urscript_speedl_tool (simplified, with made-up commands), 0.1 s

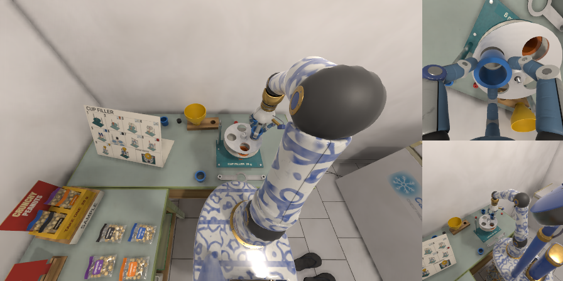R 226 536 430, 0 100 0, -100 0 -5, 52, tips 0 -33 146, 30 16 146, -30 17 146. Base. Camera 757, 0 82 57, 100 0 0

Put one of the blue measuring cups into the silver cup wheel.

speedl(in_tool([0.000, -0.003, 0.017, 0.00, 0.00, 0.00]), a=5)
rq_move(189)
set_thumb([0.000, 0.000, 0.000])
set_index([0.000, 0.000, 0.000])
set_middle([0.000, 0.000, 0.000])
set_base([0.000, 0.000, 0.00])
